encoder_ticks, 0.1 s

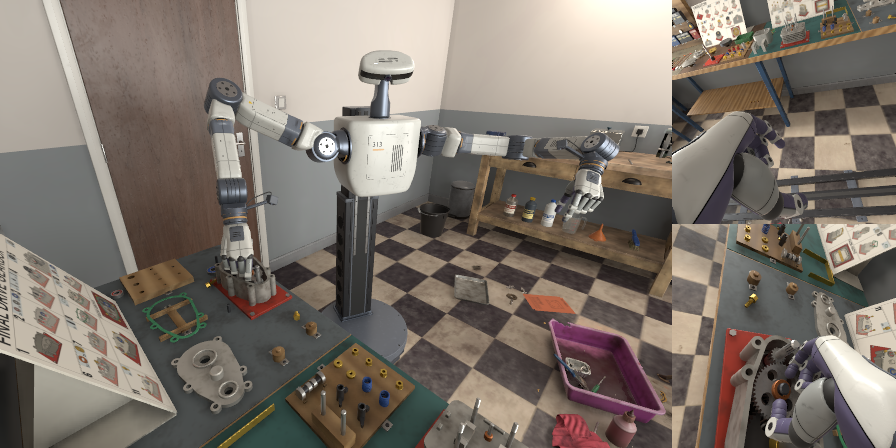R joints 15 120 -53 115 101 -17 11, 369 -532 908, -11 4 -99, 99 -9 -11, 16, tips 17 25 107, 17 69 108, 6 44 72, -10 41 63, -22 40 57. L joints 74 73 -63 85 116 -75 -24, 533 380 1025, -19 -24 -95, -77 64 -1, 41, tips 15 -8 124, 15 -85 126, 7 -44 74, -10 -40 66, -22 -39 60. Torso joints 670. Base. Camera 1119 -567 1379, -85 32 -41, 35 94 1
2214,3410,1448,3356,3198,1852,2179,16,17,25,107,17,69,108,6,44,72,-10,41,63,-22,40,57,2886,2874,1333,3017,3368,1195,1772,41,15,-8,124,15,-85,126,7,-44,74,-10,-40,66,-22,-39,60,670,0,0,2048

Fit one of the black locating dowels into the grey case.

2250,3425,1448,3362,3236,1819,2147,16,17,25,106,17,69,108,6,44,72,-10,40,64,-21,40,58,2886,2875,1333,3017,3369,1195,1772,41,15,-9,124,15,-85,126,7,-44,75,-10,-40,66,-21,-39,60,670,0,0,2048
